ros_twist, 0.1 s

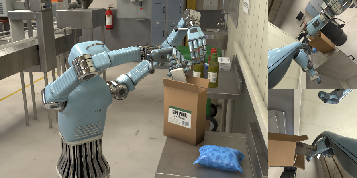R 613 206 288, 72 -55 -43, 68 67 29, 22, tips 16 56 128, 16 120 128, 6 68 77, -10 64 57, -21 62 51. L 470 430 291, 13 16 -98, -77 64 0, 108, tips 16 -23 126, 25 -155 127, 7 -155 127, -11 -156 122, -28 -156 103. Camera 1603 -606 618, -81 49 -30, 52 85 -1

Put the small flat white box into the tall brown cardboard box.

right_twist: {linear: {x: -0.002, y: 0.000, z: -0.078}, angular: {x: 0.00, y: 0.00, z: 0.00}}
right_gripper: {position: 0.007}
right_thumb: {thumb_x: 0.000, thumb_y: 0.000, thumb_z: 0.000}
right_index: {index_x: 0.000, index_y: 0.000, index_z: 0.000}
right_middle: {middle_x: 0.000, middle_y: 0.000, middle_z: 0.000}
right_ring: {ring_x: 0.000, ring_y: 0.000, ring_z: 0.000}
right_little: {little_x: 0.000, little_y: 0.000, little_z: 0.000}
left_twist: {linear: {x: 0.000, y: 0.000, z: 0.000}, angular: {x: 0.00, y: 0.00, z: 0.00}}
left_gripper: {position: 0.108}
left_thumb: {thumb_x: 0.000, thumb_y: 0.000, thumb_z: 0.000}
left_index: {index_x: 0.000, index_y: 0.000, index_z: 0.000}
left_middle: {middle_x: 0.000, middle_y: 0.000, middle_z: 0.000}
left_ring: {ring_x: 0.000, ring_y: 0.000, ring_z: 0.000}
left_little: {little_x: 0.000, little_y: 0.000, little_z: 0.000}
